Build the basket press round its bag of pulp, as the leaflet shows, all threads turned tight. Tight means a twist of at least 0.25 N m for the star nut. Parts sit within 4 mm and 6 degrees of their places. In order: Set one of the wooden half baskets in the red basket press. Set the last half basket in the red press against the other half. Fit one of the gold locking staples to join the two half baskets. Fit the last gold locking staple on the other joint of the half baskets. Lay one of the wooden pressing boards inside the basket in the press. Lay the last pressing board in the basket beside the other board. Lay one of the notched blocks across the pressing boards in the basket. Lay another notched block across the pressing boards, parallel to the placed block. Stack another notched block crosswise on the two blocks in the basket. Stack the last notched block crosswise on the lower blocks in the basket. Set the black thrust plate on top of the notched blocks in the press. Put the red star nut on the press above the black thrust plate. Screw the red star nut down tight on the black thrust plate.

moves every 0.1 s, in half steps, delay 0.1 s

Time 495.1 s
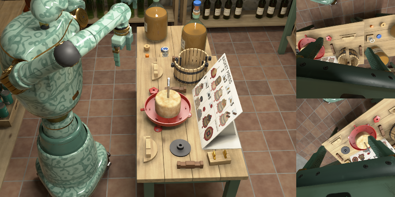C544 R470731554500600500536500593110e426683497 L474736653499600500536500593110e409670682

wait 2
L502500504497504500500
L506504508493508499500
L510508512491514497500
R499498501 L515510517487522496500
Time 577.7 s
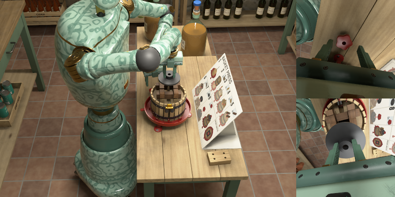C544 R522765561500600499600500501033e497689496 L503824612500600500597500523064e523750679

R498506514
hold
hold
hold
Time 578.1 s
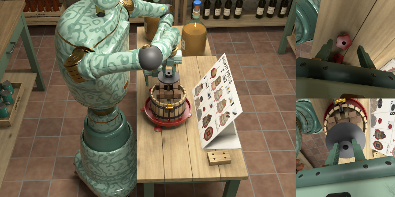C544 R522767564500600500600500501033e499690500 L503824612500600500597500523064e523750679

R500502503 L498516493501498501500
R502506504 L500534486501496501500
R500510503 L500542486
R499512501 L498542490500498500500
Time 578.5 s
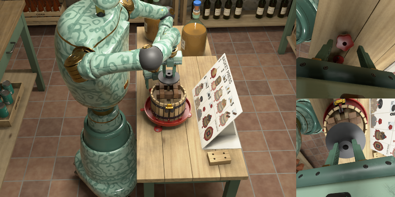C544 R522768565500600500600500501033e499691501 L503828610500600500597500525064e523752677

R497522500 L498536496
R499530499 L497528500
R500534500 L499518501
R499534501 L500510500499500499460
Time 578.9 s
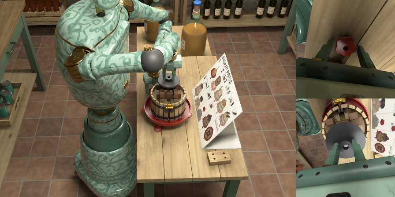C544 R522775565500600500600500501033e501694501 L503836609500600501597500525064e522756675

R497528500 L500504500499500499460
R497518500 L500502500500500500460
L500500500500500500490
R500498500 L499500501500500500490
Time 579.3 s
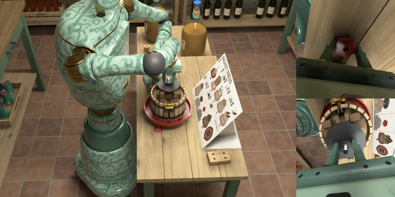C544 R522781565500600500600500501033e502698502 L503837609500600500597500525051e521757675

L499500501500500500490
hold
R497496500
hold
hold
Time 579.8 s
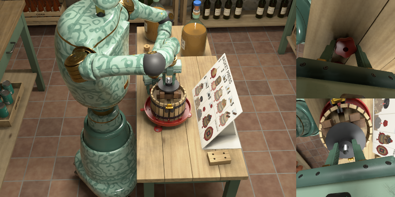C544 R522781565500600500600500501033e502699502 L503837609500600500597500525051e521757675

hold
R500500500500500500517
hold
hold
hold
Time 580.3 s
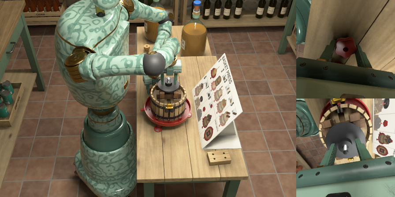C544 R522781565500600500600500501050e502699502 L503837609500600500597500525051e521757675

R499488501 L500490500500498500500
R499470504 L501468499500496500500
R495462490500502500500 L511440494500484500500
R492470465500504500500 L527416489500464500500
